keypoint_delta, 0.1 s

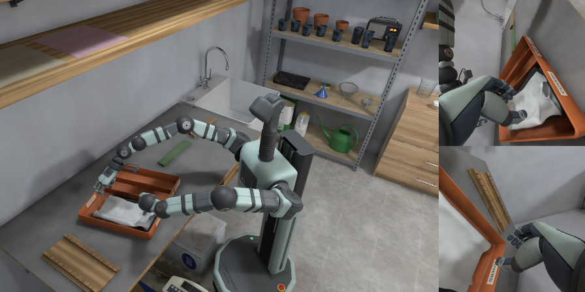R -483 1035 961, -30 95 2, -47 -13 -88, 39, tips 13 13 104, 18 65 105, 3 65 105, -11 66 103. L -293 1052 873, -33 94 5, 11 9 -99, 35, tips 13 -16 104, 18 -63 105, 3 -63 105, -11 -63 103. Base. Camera 2039, 2 62 78, 100 -3 0

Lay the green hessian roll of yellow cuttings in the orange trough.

R500501500497499495502500503t500500500i500499500m500500500r500499500 L501500500499500500499500500t500499500i500500500m500501500r500500500 B500500500
